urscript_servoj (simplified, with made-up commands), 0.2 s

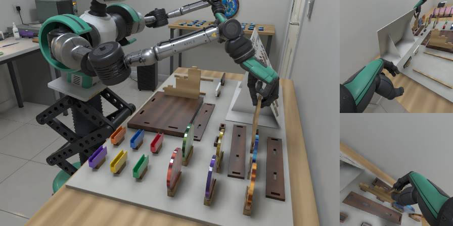R joints 102 34 -67 59 63 -74 22, 739 -255 171, -1 0 -100, 100 0 -1, 3, tips 15 39 125, 24 56 126, 6 57 125, -10 42 56, -22 42 51. L joints 86 79 -52 76 120 -89 -26, 501 430 188, -22 -31 -92, -82 57 0, 40, tips 15 -19 125, 23 -74 125, 6 -74 125, -10 -40 66, -22 -39 59. Torso joints 161. Base. Camera 717 -1011 501, -27 84 -46, 95 31 1
right: servoj([1.7720, 0.5982, -1.1666, 1.0326, 1.0975, -1.2908, 0.3886])
right: rq_move(248)
right: set_thumb([0.015, 0.039, 0.125])
right: set_index([0.024, 0.056, 0.126])
right: set_middle([0.006, 0.057, 0.125])
right: set_ring([-0.010, 0.042, 0.056])
right: set_little([-0.022, 0.042, 0.051])
left: servoj([1.4924, 1.3801, -0.9108, 1.3325, 2.0927, -1.5567, -0.4573])
left: rq_move(149)
left: set_thumb([0.015, -0.019, 0.125])
left: set_index([0.023, -0.074, 0.125])
left: set_middle([0.006, -0.074, 0.125])
left: set_ring([-0.010, -0.040, 0.066])
left: set_little([-0.022, -0.039, 0.059])
set_torso([0.161])
set_base([0.000, 0.000, 0.0000])

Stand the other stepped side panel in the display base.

right: servoj([1.7329, 0.7180, -1.1368, 1.2385, 1.1347, -1.3253, 0.3936])
right: rq_move(254)
right: set_thumb([0.017, 0.060, 0.117])
right: set_index([0.022, 0.045, 0.121])
right: set_middle([0.006, 0.048, 0.120])
right: set_ring([-0.011, 0.043, 0.056])
left: rq_move(148)
left: set_ring([-0.010, -0.041, 0.066])
set_base([0.000, 0.000, -0.0002])
